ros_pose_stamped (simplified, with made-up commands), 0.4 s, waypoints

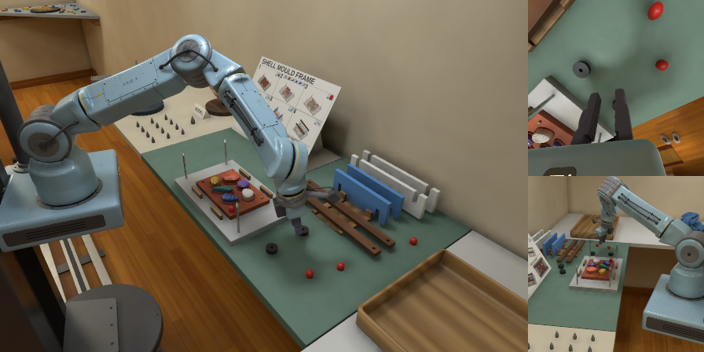R 574 -364 76, 18 -3 -98, -18 -98 0, 22. Base. Camera 265 -961 657, 29 78 -55, 94 -35 0
pose: {position: {x: 0.5737, y: -0.3636, z: 0.0758}, orientation: {x: 0.992, y: -0.090, z: 0.094, w: 0.006}}
gripper: {position: 0.0221}
base: {forward: 0.0000, left: 0.0000, turn_left: 0.000}

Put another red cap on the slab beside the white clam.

pose: {position: {x: 0.6362, y: -0.4599, z: 0.0778}, orientation: {x: 0.979, y: -0.139, z: 0.149, w: 0.016}}
base: {forward: 0.0000, left: 0.0001, turn_left: 0.000}
